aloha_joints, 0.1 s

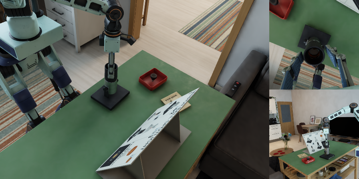R joints 37 49 73 106 -51 67 -166, 486 107 948, 0 -1 -100, 64 -77 1, 73. Torso joints 339. Base. Camera 1016 -513 1670, -37 58 -72, 79 61 9
[0.652, 0.849, 1.274, 1.846, -0.898, 1.176, -2.893, 0.53, 0.339, 0.000, 0.000, 0.000]

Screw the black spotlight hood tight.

[0.652, 0.847, 1.272, 1.847, -0.896, 1.174, -2.885, 0.24, 0.339, 0.000, 0.000, 0.000]
